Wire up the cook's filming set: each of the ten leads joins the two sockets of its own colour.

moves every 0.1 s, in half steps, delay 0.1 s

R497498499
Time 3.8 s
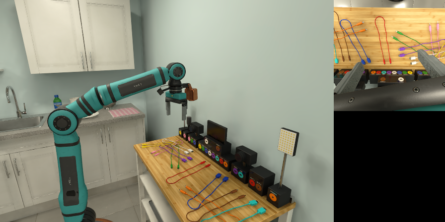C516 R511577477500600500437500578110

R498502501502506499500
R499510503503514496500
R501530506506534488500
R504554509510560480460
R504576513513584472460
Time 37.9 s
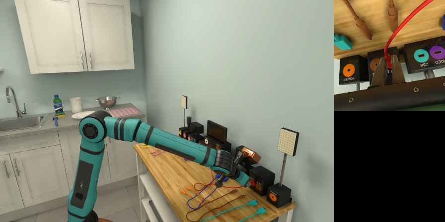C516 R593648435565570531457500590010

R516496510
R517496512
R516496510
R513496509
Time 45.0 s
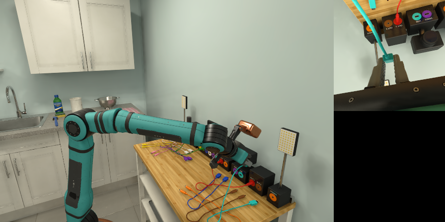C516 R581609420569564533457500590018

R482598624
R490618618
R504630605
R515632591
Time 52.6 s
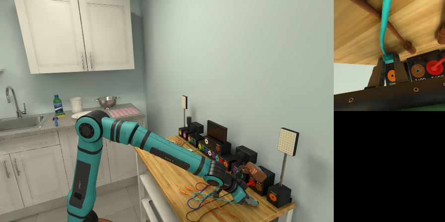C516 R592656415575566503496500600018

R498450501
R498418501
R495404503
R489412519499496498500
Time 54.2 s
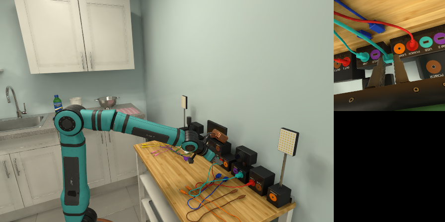C516 R567639472571566524467501594018

R466528619501482502500
R493542586
R511548555
R518540529502496499500
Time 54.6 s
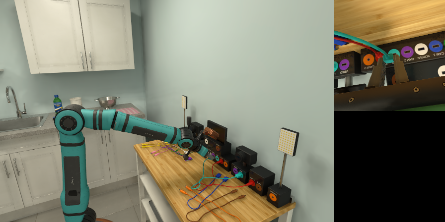C516 R563644490568566531458501591018

R513526514
R507512505
hold
hold
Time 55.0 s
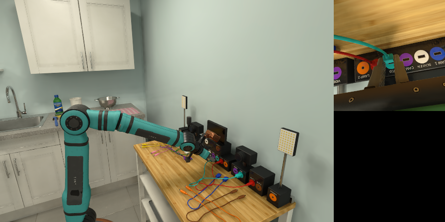C516 R565649492568566532457501590018

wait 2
R498494501500502500500
R500492500501502502500
R504492503
R506494504
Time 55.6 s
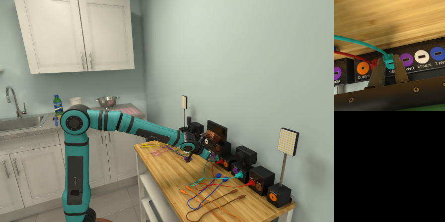C516 R565649493568566532457500591018

R511496508
R513496509
R516498510
R516498510
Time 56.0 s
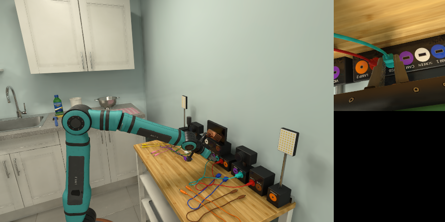C516 R567648493568566532458500591018

R518496509
R521496512
hold
R518498509
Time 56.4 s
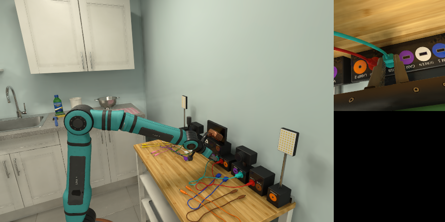C516 R569648494567567531458500591018

hold
hold
R504496503
R496496500
R495496498
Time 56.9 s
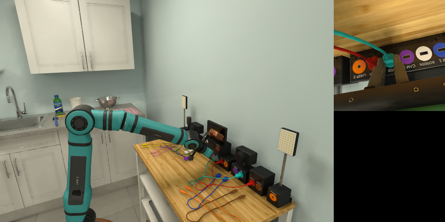C516 R569648494567568531458500591018

hold
R495496498
hold
hold
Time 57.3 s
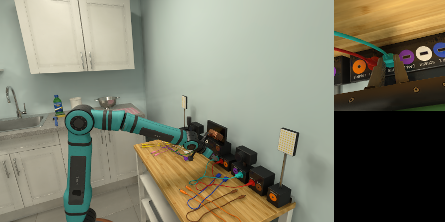C516 R569648494568566532458500591018

R496496500500500500510
R498496501500500500508
hold
hold
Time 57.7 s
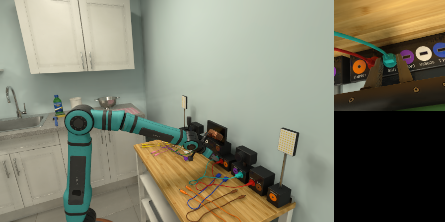C516 R569648494568566532458500591026

hold
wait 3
R489474496
R480452492
R470424488
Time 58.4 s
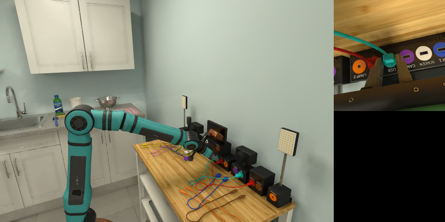C516 R569648494568566532458500591026

R461416488500496500496
R446432504498480501500
R429454523498460501500
R407476547498436501500
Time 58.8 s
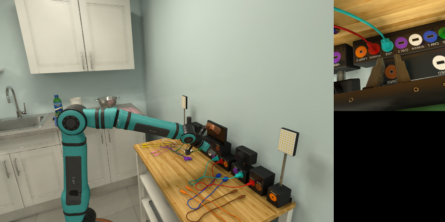C516 R564636493567566533455500590022

R387488566500418500500
R369494579501404502500
R355496586501392502500
R345496588501386502500
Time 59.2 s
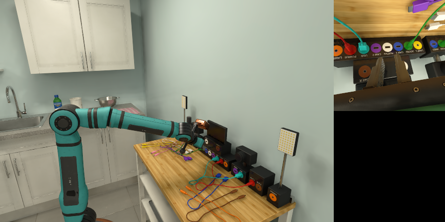C516 R548634502549567555424501565022

R341496588501382502500
R341496588501382502500
R340496587501382502500
R339498585499382503500
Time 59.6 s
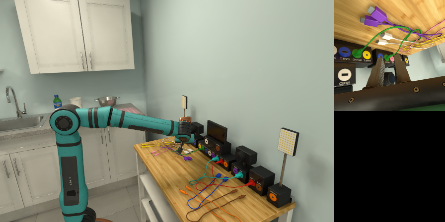C516 R524634517507568573400501508022

R341498584499382503500
R341498584499382503500
R342498581499382503500
R342500581499382503500
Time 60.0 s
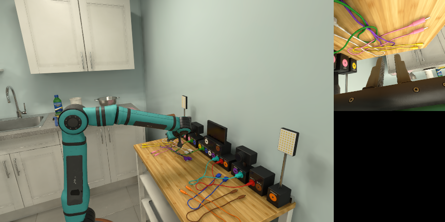C516 R499634531462569562415501447022

R343502580499382503500
R345518579499384503500
R351538577499386503500
R371560565498402501500
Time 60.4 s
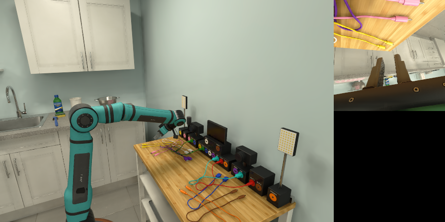C516 R475634545433569526465501406022

R402574550498424501500
R440570531498452501500
R469552515
R488530503
